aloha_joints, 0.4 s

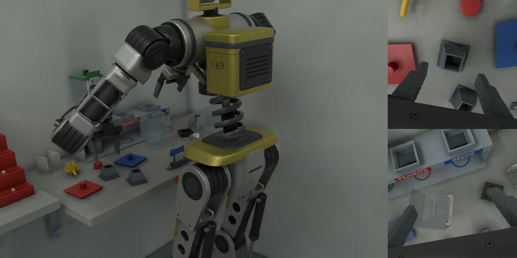R joints 48 44 -61 131 31 -96 70, 430 -151 222, 57 -1 -82, -1 -100 0, 110. L joints 24 40 -44 114 46 -101 45, 356 195 84, 0 0 -100, -8 -100 0, 70. Torso joints 461. Base. Camera -812 870 610, 70 -64 -32, -69 -73 -4
[0.419, 0.697, -0.767, 1.991, 0.801, -1.754, 0.784, 0.64, 0.841, 0.766, -1.073, 2.283, 0.550, -1.668, 1.215, 1.00, 0.461, 0.000, 0.000, 0.000]

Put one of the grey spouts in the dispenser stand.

[0.399, 0.688, -0.786, 1.947, 0.767, -1.702, 0.765, 0.64, 0.841, 0.766, -1.073, 2.282, 0.550, -1.668, 1.215, 1.00, 0.461, 0.000, 0.000, 0.000]
